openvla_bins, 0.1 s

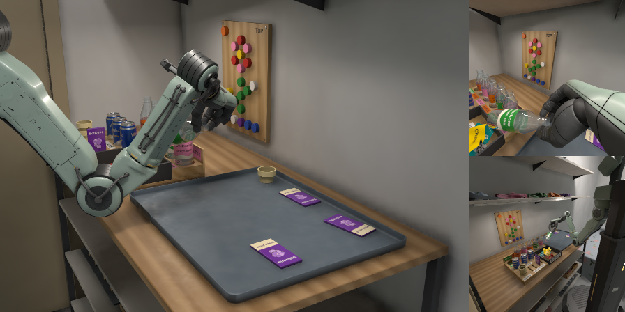R -79 -83 1317, -30 68 67, 65 -37 66, 18, tips 20 35 148, 30 72 150, 8 72 150, -13 52 67. Base. Camera 523, 0 -95 -31

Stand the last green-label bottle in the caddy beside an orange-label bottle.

116 118 138 127 127 119 7 128 128 128 128 128 128 128 128 128 128 128 128 128 128 128
